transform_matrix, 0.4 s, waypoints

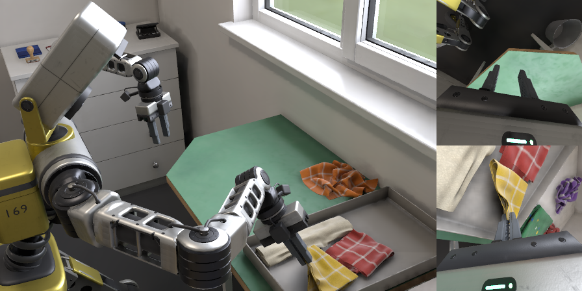R 477 -369 77, 37 -44 -82, 70 -44 56, 4. L 363 222 133, 7 -12 -99, 82 57 -1, 41. Base. Camera -32 -1078 875, 35 79 -50, 90 -43 -5
right matrix: 0.606 0.704 0.372 0.477 0.783 -0.444 -0.436 -0.369 -0.141 0.555 -0.820 0.077; gripper: 0.004
left matrix: -0.561 0.824 0.071 0.363 0.816 0.566 -0.120 0.222 -0.139 -0.009 -0.990 0.133; gripper: 0.041
base: 0.000 0.000 0.000

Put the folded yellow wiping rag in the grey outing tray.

right matrix: 0.612 0.682 0.402 0.464 0.779 -0.429 -0.458 -0.363 -0.140 0.593 -0.793 0.054; gripper: 0.003
left matrix: -0.562 0.824 0.071 0.363 0.815 0.566 -0.120 0.222 -0.139 -0.010 -0.990 0.132
